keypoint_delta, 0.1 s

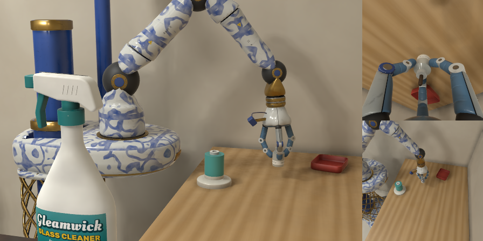R 300 409 1420, 8 99 -6, 8 6 99, 31, tips 0 -24 146, 21 12 146, -20 12 146. Base. Camera 1285, 0 21 98, 100 0 0

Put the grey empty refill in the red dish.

R534482518503501515498500485t500506498i492495496m508496497 B500500500
